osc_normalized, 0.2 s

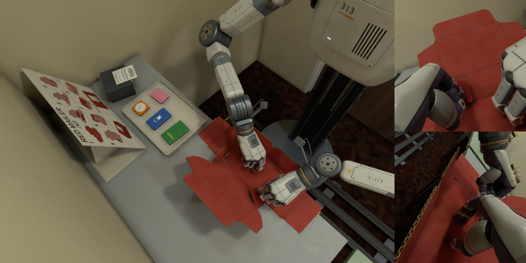R 437 -30 839, 21 0 -98, 12 99 3, 30, tips 15 25 124, 24 71 125, 6 70 125, -10 40 66, -21 39 60. L 494 69 856, 34 -43 -84, -93 -1 -37, 0, tips 21 -44 81, 17 -51 125, 6 -43 75, -10 -40 67, -22 -39 60. Base. Camera 760 143 1725, -27 -39 -88, -74 67 -8

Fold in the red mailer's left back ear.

[0.000, 0.000, 0.000, 0.000, 0.000, 0.000, 0.11, 0.000, 0.000, 0.000, 0.000, 0.000, 0.000, 0.000, 0.000, 0.000, 0.000, 0.000, 0.000, 0.000, 0.000, 0.000, -0.056, 0.119, 0.046, -0.044, 0.152, -0.164, 1.00, 0.000, 0.000, 0.000, 0.000, 0.000, 0.000, 0.000, 0.000, 0.000, 0.000, 0.000, 0.000, 0.000, 0.000, 0.000, 0.000, 0.000, 0.000]
